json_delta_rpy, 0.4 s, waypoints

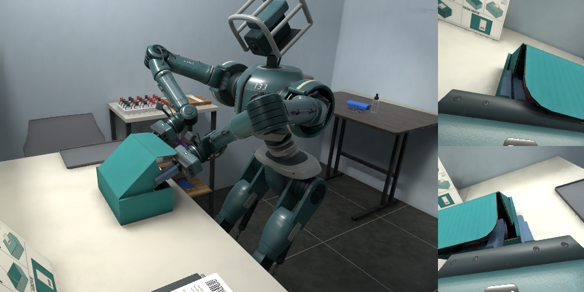R 481 -123 927, 90 -2 -44, -4 -100 -4, 28. L 508 98 912, 92 2 -38, 6 -99 8, 2. Base. Camera 848 943 1374, -50 -78 -37, -85 53 3

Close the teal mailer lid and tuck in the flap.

{"right": {"position": {"x": -1.0, "y": -43.9, "z": 21.9}, "rotation": {"roll": -14.0, "pitch": 9.2, "yaw": 17.1}, "grip": 0.38}, "left": {"position": {"x": -0.1, "y": 0.0, "z": -0.3}, "rotation": {"roll": -0.2, "pitch": -0.1, "yaw": 0.0}, "grip": 0.01}}
